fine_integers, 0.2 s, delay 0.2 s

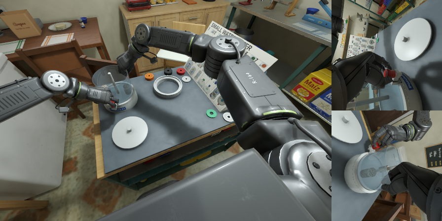R 649 -36 161, 41 11 -90, -26 97 0, 0, tips 11 33 104, 18 44 105, 4 44 105, -8 36 47, -18 35 43. L 534 71 108, 38 -21 -90, 48 88 -1, 15, tips 9 -27 103, 21 -53 105, 3 -55 104, -8 -36 47, -18 -36 43. Base. Head -22 54. Camera 117 -27 533, 55 -22 -81, -37 -93 0
64910,-3627,16120,-3518,26778,782,0,1135,3341,10400,1831,4350,10465,438,4358,10494,-841,3600,4666,-1841,3549,4258,53365,7112,10832,6685,26232,-1585,1462,878,-2685,10317,2103,-5303,10476,255,-5511,10436,-812,-3591,4691,-1840,-3550,4274,0,0,0,-3790,9374

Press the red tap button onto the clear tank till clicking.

65201,-3644,15882,-3518,26810,780,0,1419,5834,9204,1663,3160,9869,418,3132,9786,-848,3615,4636,-1811,3555,4270,53643,7095,10619,6686,26243,-1592,24,1902,-6869,7580,1641,-2931,9403,381,-3108,9191,-816,-3602,4666,-1815,-3557,4285,12,12,0,-3790,9374
